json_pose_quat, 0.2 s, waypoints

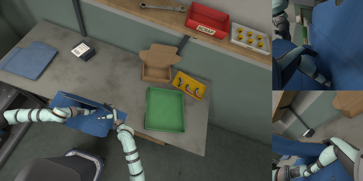R 505 -96 971, -7 98 -20, 97 3 -23, 81, tips 13 -11 103, 18 89 104, 4 85 106. L 517 12 863, 65 7 -76, -14 99 -3, 81, tips 14 11 103, 18 -89 104, 4 -89 105. Base. Camera 329 -245 1757, 43 0 -90, 32 -94 15
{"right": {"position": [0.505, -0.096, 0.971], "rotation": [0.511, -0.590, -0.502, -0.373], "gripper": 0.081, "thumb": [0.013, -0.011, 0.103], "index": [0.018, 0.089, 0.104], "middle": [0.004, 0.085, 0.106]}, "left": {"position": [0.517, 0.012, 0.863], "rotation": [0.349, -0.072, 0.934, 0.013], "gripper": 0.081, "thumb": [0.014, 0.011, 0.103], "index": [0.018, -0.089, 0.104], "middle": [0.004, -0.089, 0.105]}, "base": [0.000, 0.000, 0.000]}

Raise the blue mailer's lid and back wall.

{"right": {"position": [0.550, -0.094, 0.968], "rotation": [0.506, -0.587, -0.506, -0.378], "thumb": [0.013, -0.010, 0.103], "index": [0.018, 0.089, 0.105], "middle": [0.003, 0.085, 0.106]}, "left": {"position": [0.518, 0.015, 0.854], "rotation": [0.343, -0.067, 0.936, 0.025], "gripper": 0.073, "thumb": [0.016, 0.007, 0.104], "index": [0.024, -0.072, 0.108]}}
